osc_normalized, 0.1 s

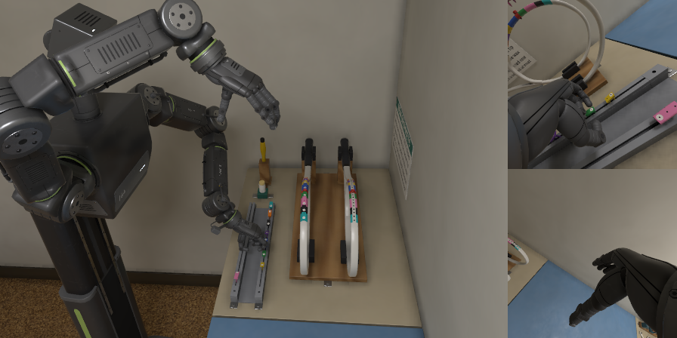R 484 -143 722, 0 0 -100, 100 0 0, 81, tips 13 -10 103, 18 89 104, 3 90 105, -11 90 102, -24 88 86. L 370 177 63, 9 -13 -99, -99 -10 -8, 16, tips 14 -19 90, 14 -59 92, 5 -37 62, -8 -34 55, -17 -33 50. Base. Camera 683 -836 1097, -23 80 -56, 97 22 -8

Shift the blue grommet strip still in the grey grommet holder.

[0.000, 0.000, 0.000, 0.000, 0.000, 0.000, -1.00, 0.000, 0.000, 0.000, 0.000, 0.000, 0.000, 0.000, 0.000, 0.000, 0.000, 0.000, 0.000, 0.000, 0.000, 0.000, 0.031, 0.087, -0.014, 0.043, 0.009, -0.001, 0.60, 0.000, 0.000, 0.000, 0.000, 0.000, 0.000, 0.000, 0.000, 0.000, 0.000, 0.000, 0.000, 0.000, 0.000, 0.000, 0.000, 0.000, 0.000]
